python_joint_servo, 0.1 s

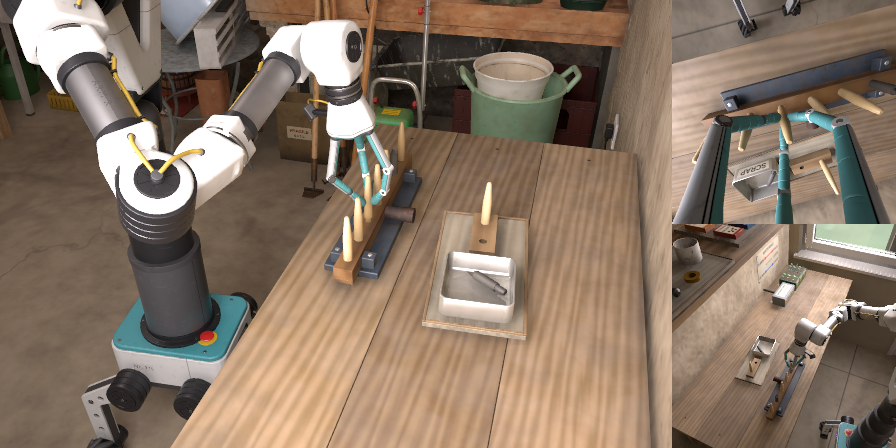R joints 50 41 -61 128 56 -101 34, 497 -110 94, 16 7 -98, 76 63 17, 10, tips 0 -11 198, 10 7 198, -9 6 198. Torso joints 367. Base. Camera 675 -1100 735, -19 80 -57, 98 21 -4
arm.servo_j([0.870, 0.710, -1.066, 2.237, 0.979, -1.766, 0.597])
arm.gripper.move(0.010)
arm.move_thumb(0.000, -0.011, 0.198)
arm.move_index(0.010, 0.007, 0.198)
arm.move_middle(-0.009, 0.006, 0.198)
torso.move(0.367)
base.move(0.000, 0.000, 0.000)

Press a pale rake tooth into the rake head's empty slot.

arm.servo_j([0.977, 0.670, -1.124, 2.129, 1.137, -1.810, 0.602])
arm.move_thumb(0.000, 0.004, 0.192)
arm.move_index(-0.013, -0.007, 0.188)
arm.move_middle(0.014, -0.007, 0.187)
